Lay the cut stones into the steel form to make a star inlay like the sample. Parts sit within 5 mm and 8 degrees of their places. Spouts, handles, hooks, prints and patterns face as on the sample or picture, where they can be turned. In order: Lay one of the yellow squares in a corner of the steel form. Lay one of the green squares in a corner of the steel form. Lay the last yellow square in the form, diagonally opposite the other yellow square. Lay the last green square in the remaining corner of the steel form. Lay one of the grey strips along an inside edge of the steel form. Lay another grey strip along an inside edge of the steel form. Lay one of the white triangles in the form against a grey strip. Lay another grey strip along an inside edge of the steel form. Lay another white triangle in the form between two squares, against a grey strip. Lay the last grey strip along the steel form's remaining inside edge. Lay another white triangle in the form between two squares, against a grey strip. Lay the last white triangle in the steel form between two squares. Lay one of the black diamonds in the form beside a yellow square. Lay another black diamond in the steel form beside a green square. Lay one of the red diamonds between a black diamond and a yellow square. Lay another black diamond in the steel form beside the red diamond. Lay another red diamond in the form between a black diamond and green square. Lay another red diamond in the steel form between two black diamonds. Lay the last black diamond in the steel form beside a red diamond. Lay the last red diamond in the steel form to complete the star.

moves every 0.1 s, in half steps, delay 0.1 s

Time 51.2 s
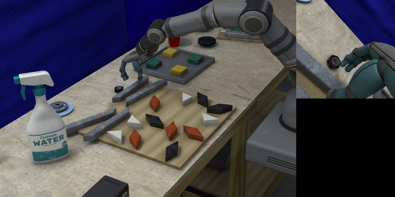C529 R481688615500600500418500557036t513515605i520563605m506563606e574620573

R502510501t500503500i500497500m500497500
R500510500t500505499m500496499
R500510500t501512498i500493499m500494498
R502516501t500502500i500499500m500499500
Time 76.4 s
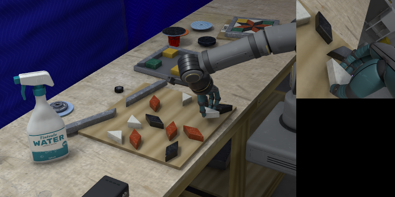C529 R540686560500600500566500575027t513520604i520559605m505559605e601617535

R523478587500498500500
R526488606
R524494618500496500500
R518498626
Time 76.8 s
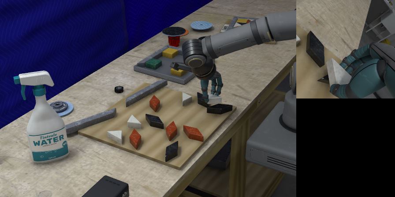C529 R545682579500600500565500576027t513520604i520559605m505559605e603611543

R512500628
R502500631500498500500
R493498630500496500500
R485498631
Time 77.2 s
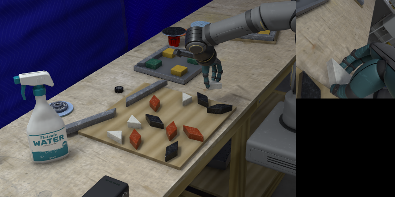C529 R546682600500600499564501577027t513520604i520559605m505559605e598610550

R480498630503496500500
R476500629
R473500627502496501500
R470500627502496501500
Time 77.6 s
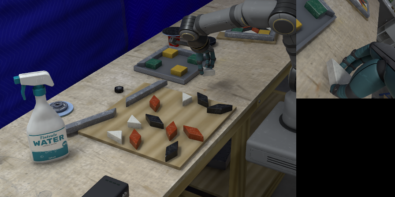C529 R542682627501600500562500578027t513520604i520559605m505559605e585614556

R466500627
R464502625502496501500
R462502624
R461506626502496501500
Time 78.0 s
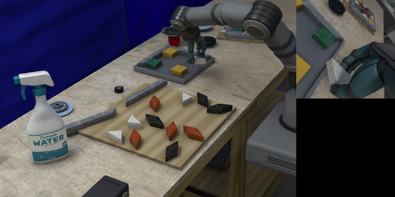C529 R537682647501600500561500580027t513520604i520559605m505559605e572622568

R461512623
R462520611499496502500
R467524598
R474522575
